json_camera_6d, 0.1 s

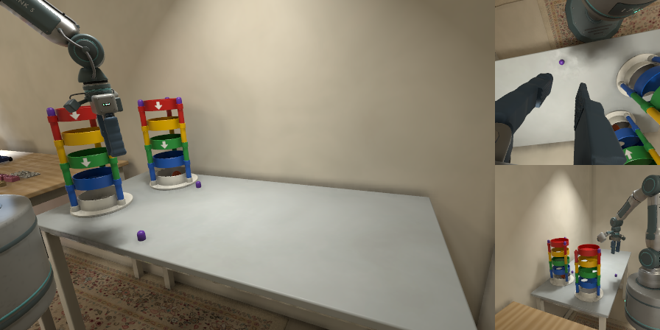R -363 -40 745, 10 94 32, -61 -20 77, 42. Base. Camera 397, -6 -96 -28
{"arm": {"position": [-0.363, -0.040, 0.745], "rotation": [-0.787, 0.276, -0.553, -0.609, -0.197, 0.768], "gripper": 0.042}, "base": [0.000, 0.000, 0.000]}

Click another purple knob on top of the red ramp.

{"arm": {"position": [-0.332, 0.020, 0.747], "rotation": [-0.798, 0.254, -0.546, -0.594, -0.184, 0.783], "gripper": 0.042}, "base": [0.000, 0.000, 0.000]}
